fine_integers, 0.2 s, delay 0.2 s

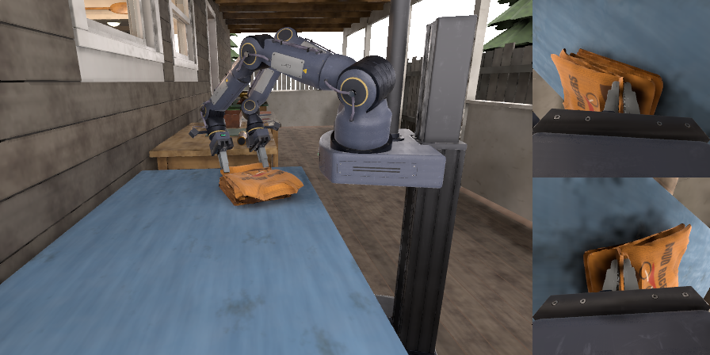R 382 -77 70, -32 41 -85, -53 67 52, 7. L 499 15 71, -32 40 -86, 53 -67 -52, 6. Base. Camera 115 1050 363, 22 -93 -28, -98 -22 -2
38153,-7672,7017,9383,-27058,-7584,664,49900,1499,7051,-24753,-8596,2381,630,0,0,0

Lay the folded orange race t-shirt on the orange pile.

38322,-7876,7067,9413,-27101,-7645,1163,50092,1355,7073,-24734,-8593,2404,1130,6,-25,-4
